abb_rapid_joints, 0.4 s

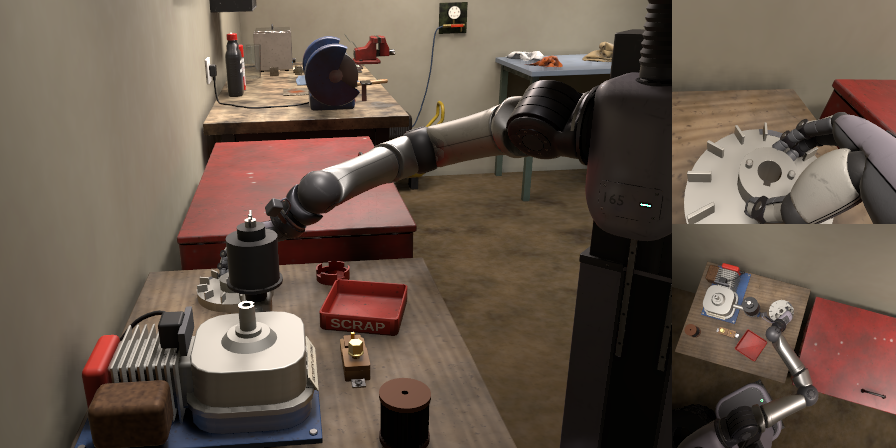R joints 145 114 31 109 26 68 -64, 433 -517 31, 54 0 -84, -1 -100 0, 43, tips 13 12 105, 21 67 105, 6 67 105, -8 34 52. Torso joints 725. Base. Camera 1072 286 502, -70 -63 -35, -66 75 -3
MoveAbsJ [145.3,113.6,30.6,108.6,26.0,68.5,-64.0], vmax, fine, tool0;
g_MoveTo 42.6;
Set_thumb [12.9,11.7,104.7];
Set_index [20.6,67.2,105.3];
Set_middle [5.6,66.6,105.1];
Set_ring [-8.5,33.9,52.4];
Set_torso [724.7];
Set_base [0.0,0.0,0.0];

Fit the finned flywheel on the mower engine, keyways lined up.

MoveAbsJ [145.6,112.6,32.6,109.1,27.9,70.2,-65.3], vmax, fine, tool0;
g_MoveTo 27.7;
Set_thumb [15.0,42.3,96.6];
Set_index [18.9,50.7,102.3];
Set_middle [5.3,51.2,101.1];
Set_ring [-8.5,33.9,49.0];
